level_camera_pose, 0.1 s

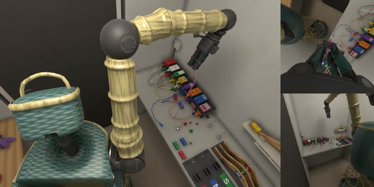R 310 596 622, -28 94 -17, 73 33 60, 13. Base. Camera 1180, 5 81 58, 100 -6 0
R577649406472594483573533560013 B500500500

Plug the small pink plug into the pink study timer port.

R568649404471594482573534560000
